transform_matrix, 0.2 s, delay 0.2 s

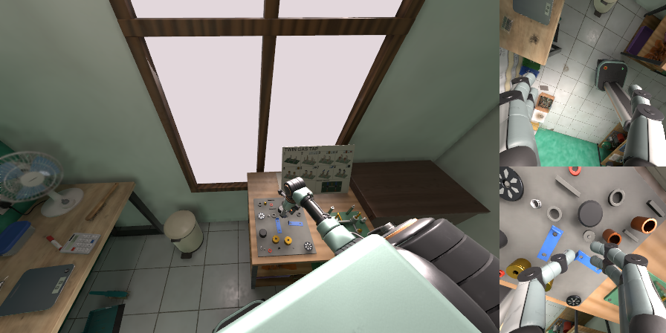R 424 -400 69, 1 -6 -100, 24 -97 6, 21, tips 0 -20 146, 12 18 146, -12 18 147. L 389 453 521, 1 -1 -100, 0 -100 1, 126, tips 0 75 145, 12 -74 147, -12 -74 147. Base. Head -26 46. Camera 125 -34 862, 63 -30 -72, -43 -90 0
right matrix: 0.969 0.245 0.010 0.424 0.245 -0.968 -0.057 -0.400 -0.005 0.057 -0.998 0.069; gripper: 0.021; thumb: 0.000 -0.020 0.146; index: 0.012 0.018 0.146; middle: -0.012 0.018 0.147
left matrix: 1.000 0.000 0.013 0.389 0.000 -1.000 -0.007 0.453 0.013 0.007 -1.000 0.521; gripper: 0.126; thumb: 0.000 0.075 0.145; index: 0.012 -0.074 0.147; middle: -0.012 -0.074 0.147
base: 0.000 0.000 0.000
head: -0.449 0.801

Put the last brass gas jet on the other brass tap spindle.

right matrix: 0.831 0.555 0.031 0.520 0.556 -0.830 -0.049 -0.350 -0.001 0.058 -0.998 0.062; index: 0.012 0.019 0.146
left matrix: 1.000 0.000 0.014 0.389 0.000 -1.000 -0.008 0.453 0.014 0.008 -1.000 0.521
